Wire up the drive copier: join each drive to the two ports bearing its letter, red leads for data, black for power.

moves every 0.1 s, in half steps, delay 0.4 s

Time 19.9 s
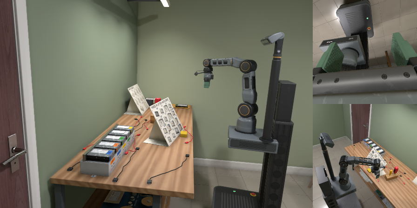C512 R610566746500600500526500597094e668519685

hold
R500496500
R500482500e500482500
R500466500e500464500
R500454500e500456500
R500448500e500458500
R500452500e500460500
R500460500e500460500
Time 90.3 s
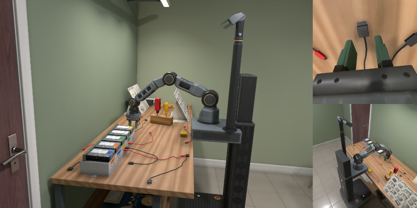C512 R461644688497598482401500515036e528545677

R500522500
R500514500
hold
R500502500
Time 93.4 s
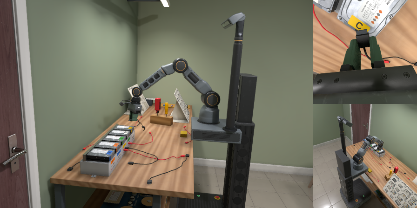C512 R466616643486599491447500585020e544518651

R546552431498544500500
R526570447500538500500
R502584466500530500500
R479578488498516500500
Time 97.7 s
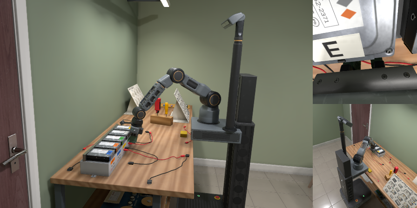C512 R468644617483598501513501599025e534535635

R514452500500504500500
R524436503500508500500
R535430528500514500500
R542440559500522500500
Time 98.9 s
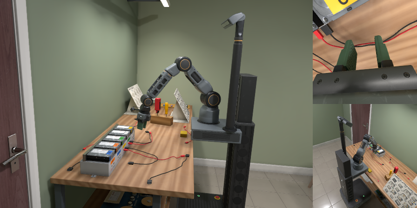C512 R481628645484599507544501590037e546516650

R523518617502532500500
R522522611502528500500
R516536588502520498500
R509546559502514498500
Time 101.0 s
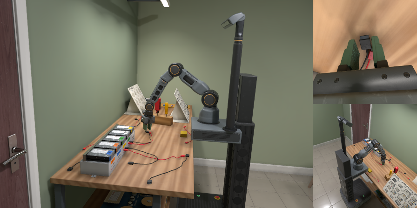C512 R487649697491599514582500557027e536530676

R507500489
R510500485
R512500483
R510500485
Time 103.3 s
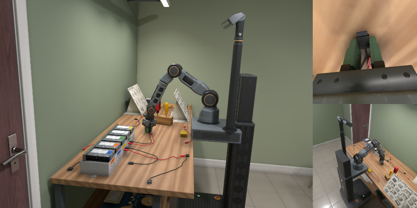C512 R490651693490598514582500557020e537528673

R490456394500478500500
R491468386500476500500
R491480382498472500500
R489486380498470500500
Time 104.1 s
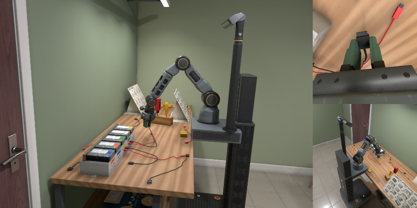C512 R488631659486598511564500576020e547515653

R489488380498468500500
R489488380498472500500
R491488382500474500500
R489488382500476500500
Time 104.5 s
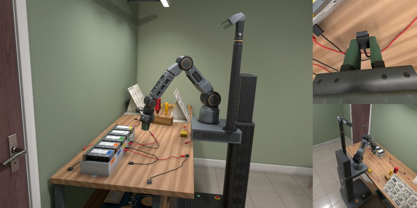C512 R486628632484598508545500589020e548516641

R481496385498478500500
R469508398498482500500
R452526440500488500500
R443536484500494500500
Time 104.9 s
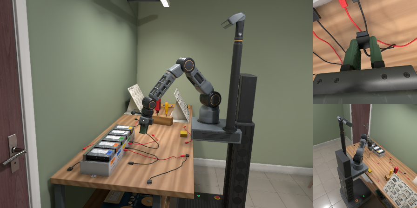C512 R484626606483598505525500597020e549520630

R451526505
R467510506
R481500504
R489500505
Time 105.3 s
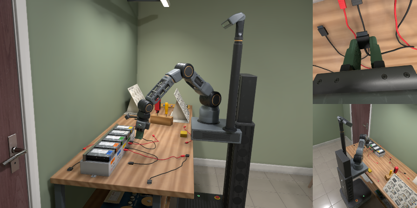C512 R476629588483599503514499599020e542531622

hold
hold
hold
R496500500
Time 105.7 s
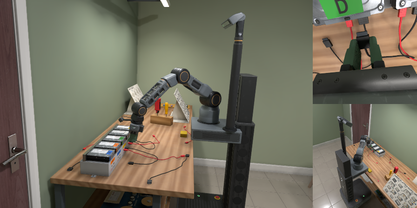C512 R470631589483599502514500599020e540535623

R490500501500498500500
R486500502
R485500504
R486498502
R488500501
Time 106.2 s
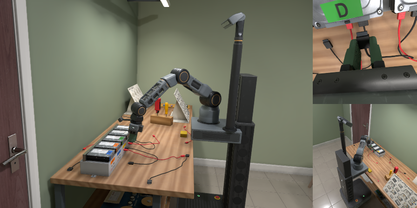C512 R469631589483598502513500599020e539536623

R490500501
R490500503
R488500503
R483500504
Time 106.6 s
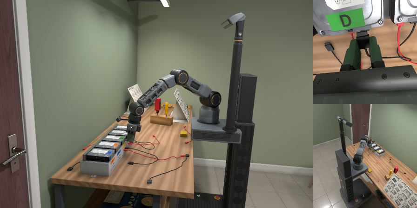C512 R466631590483599502513500599020e538538623

hold
R484500502
R484500502
hold
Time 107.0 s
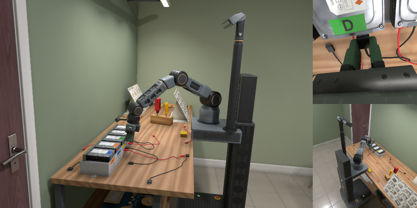C512 R465631590484599502512499599020e537539623

hold
R494500501
R506500501
R514500498
R518500498
hold
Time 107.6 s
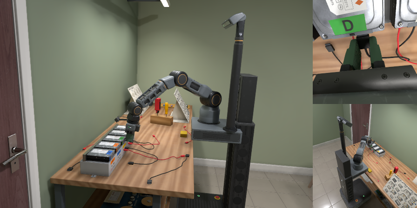C512 R465631590485599502512499599020e537539623

R504500496
hold
hold
hold
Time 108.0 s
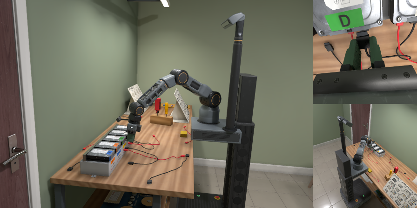C512 R467631590483598502513500599020e538536623

R494498503498500500500
R490498503
R494500503
hold
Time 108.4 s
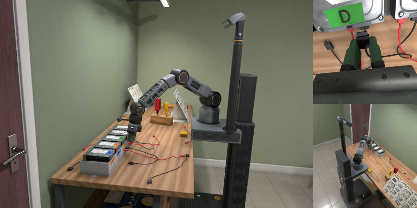C512 R468631589483598502513500599020e539536623

R496500502500500502500
R490500503
R488500503
R490500503
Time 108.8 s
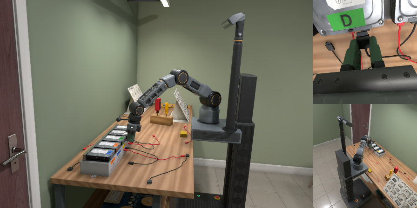C512 R466631590483599502513501599020e538537623

R488498503
R486498502
R488500501
R490500501
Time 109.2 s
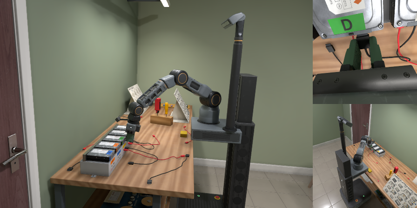C512 R465631590483598502513501599020e537538623

hold
hold
R492500501
R488500501
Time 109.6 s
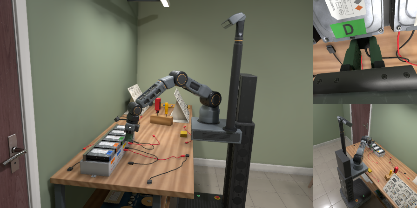C512 R463631590483599502513501599020e537539623

hold
hold
R492500501
R498500500
R500500500
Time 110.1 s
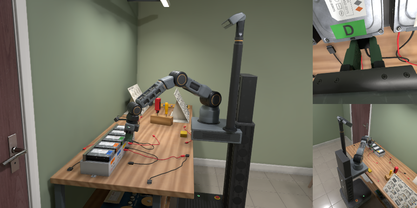C512 R463631590484599502513500599020e536540623

R504498500
hold
hold
R502498500500500500510
R504498500500500498505
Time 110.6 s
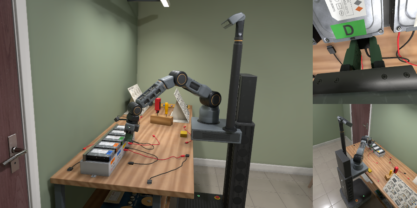C512 R463631590482598501513501599020e537539624

hold
hold
hold
hold
hold
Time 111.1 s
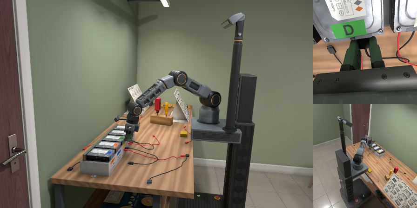C512 R463631590483599501513501599024e537539624

R500490500
R504478500500502500503
R516458498500504502500
R532446504500508500500
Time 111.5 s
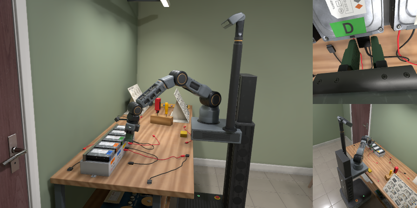C512 R464631590483599501513501599025e537538623

R547456533500518500500
R555478567502528500500
R550500590502536500500
R543514601500540498500
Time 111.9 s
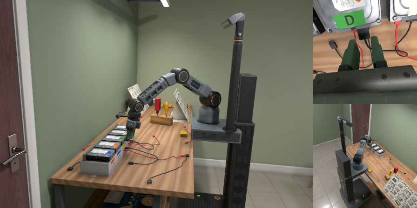C512 R468623590482598502516501599028e541532625

R541520603500544498500
R540520605500546500500
R539520603500548500500
R539522601500548498500
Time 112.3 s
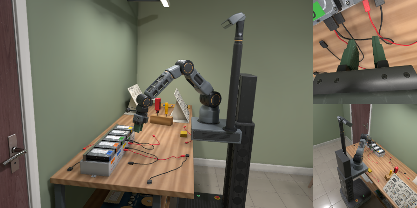C512 R478621608483598506540501592028e547520633

R539522601502548498500
R539520603502548500500
R541520603500546500500
R541520603500544500500
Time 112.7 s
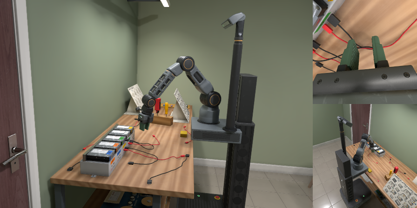C512 R487626631487599511570501571028e549515642

R539522601502540500500
R538528595502534500500
R528540572500526498500
R517548546500518498500
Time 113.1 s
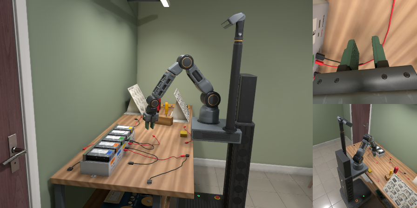C512 R495631654492599515591501542028e550513651

R507542523502508500500
R503528506
R500512500
R498504498500500500500
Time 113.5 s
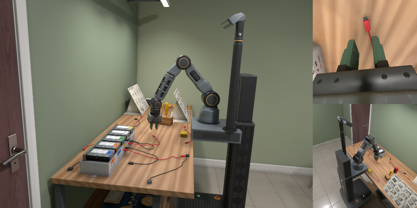C512 R502639670496599516597500522028e546516659

hold
hold
R500504500500498500492
R502510500500494500500
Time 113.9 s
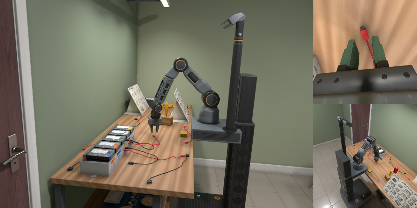C512 R502643671496598517598500522028e543519660

R502520498500486500500
R502528496500482500500
R500532496500484500500
R500532496500490500500
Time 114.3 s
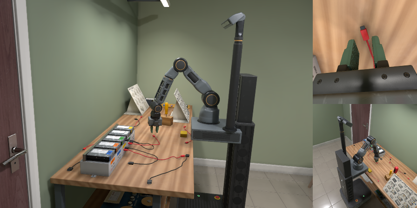C512 R502644671495598517597501524028e543519660

R500524498
R500514500
hold
hold
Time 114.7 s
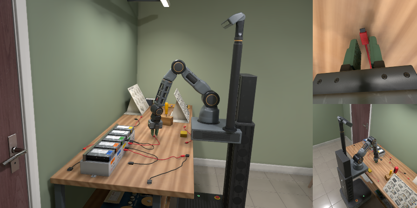C512 R502651670494598516594500534020e539524660

R500502500500500500480
hold
hold
hold
hold
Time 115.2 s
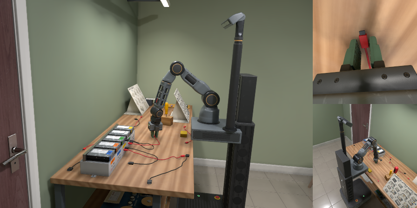C512 R502652670494598516594500534020e537525660

hold
hold
hold
R498490500
R500476496
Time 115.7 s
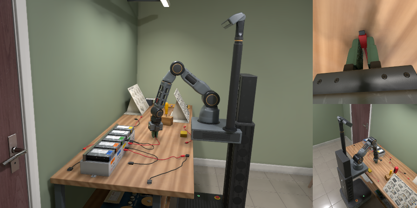C512 R503652670494598516594500534012e538525660

R506456485500496500500
R511438471500492498500
R518424452500484498500
R524420432500476500500
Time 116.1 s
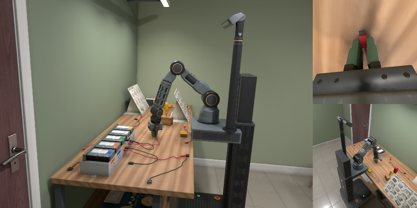C512 R502650670493598516594501534012e539523659

R522428414500470500500
R513442403498468498500
R506458392498464498500
R501472385498462500500
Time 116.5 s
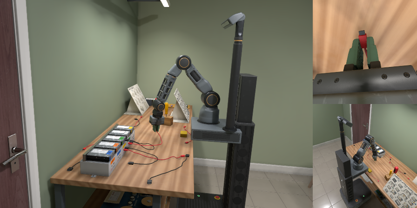C512 R506634659492598516589500545012e552511654

R493482382500462500500
R489490384500460500500
R481494383498458500500
R473496384498460500500
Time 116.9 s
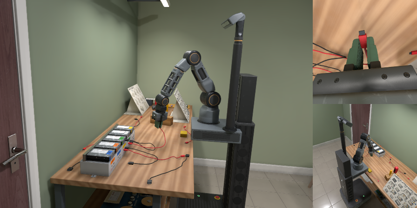C512 R508624636488598513574500567012e562506645

R458498389498460500500
R446500393498462500500
R433504402500464500500
R422510411500466500500
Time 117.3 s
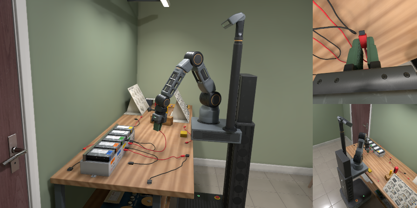C512 R505622611485598509551500586012e561509635

R412518424498472500500
R408528437498476500500
R415538466500484502500
R430540494500492502500
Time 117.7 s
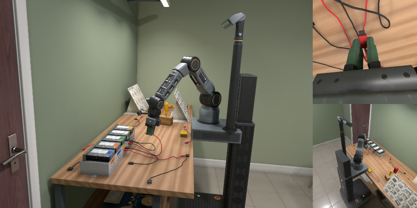C512 R491623590484599505525499597012e553519624

R451526507
R467510508
R481502504
R492502503
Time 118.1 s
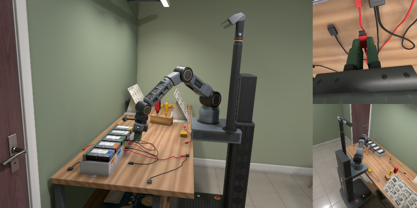C512 R474630581484599503513500599012e542535619

R496500502
hold
hold
hold
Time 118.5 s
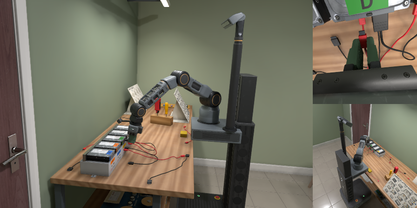C512 R469631582483599502513500599012e539539619

R496500502500498500500
R490500501
R488500503
R486500502
R486500502
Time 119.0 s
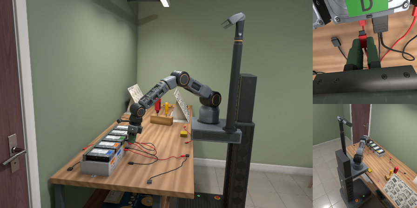C512 R468631582483599502512500599012e539539619

R488500501
R490500501
R490500501
R488500503
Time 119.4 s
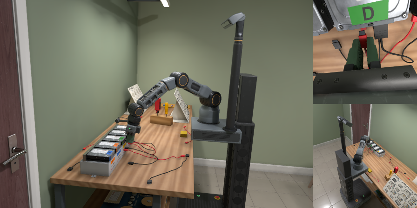C512 R465631583483599502512500599012e538541620

R486500502
hold
R490500501
hold
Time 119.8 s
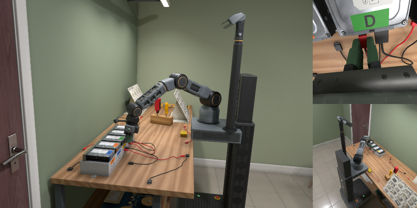C512 R464631583484599502512500599012e537543620

hold
R486500502
R484500502
R486500502
hold
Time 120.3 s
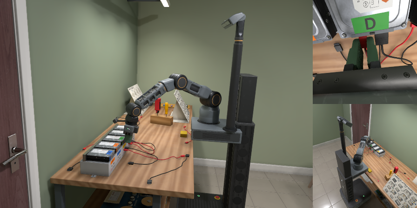C512 R463631583484599502512500599012e536544620

hold
R492500501
R496500500
R500500500
R504500500
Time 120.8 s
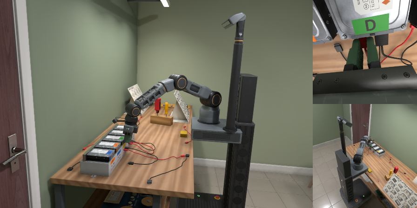C512 R463631583484599502512499599012e536544620

hold
R504500500500500500500
hold
hold
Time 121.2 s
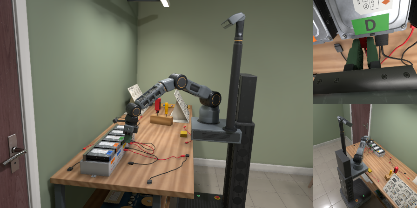C512 R463631583483599502512500599012e536543620

R504500500500500498510
R504500500500500498505
hold
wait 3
R500494500
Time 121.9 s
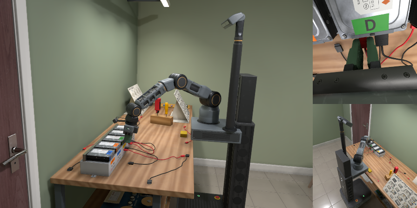C512 R463631583483599502512500599012e537543620

R502482500
R512466499500500500520
R524450499
R524444519
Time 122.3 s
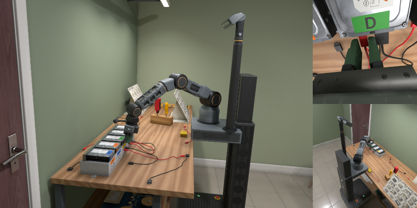C512 R463631583483599502512500599017e537543620

R516454556
R500474591500496500500
R482492607500490500500
R473502612500486500500
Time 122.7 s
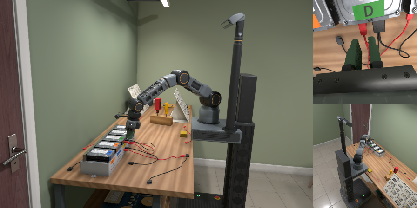C512 R467621584483599502512500599024e541534622

R471506611500484500500
R471506611500480500500
R469506611500478500500
R469506611500478500500
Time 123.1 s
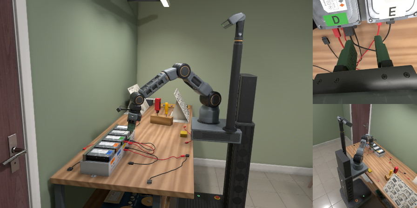C512 R464618606483599500505500600037e541526633

R471506613502476500500
R471506611502474500500
R471508611500474500500
R471508611500474500500
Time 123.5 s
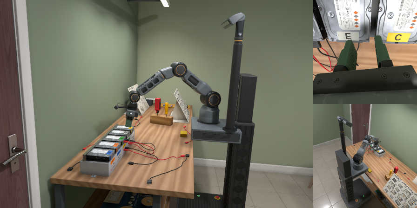C512 R458619630483599497489501599037e537526645

R471506611500474500500
R471506611502474502500
R471508611502476502500
R471510611500478500500
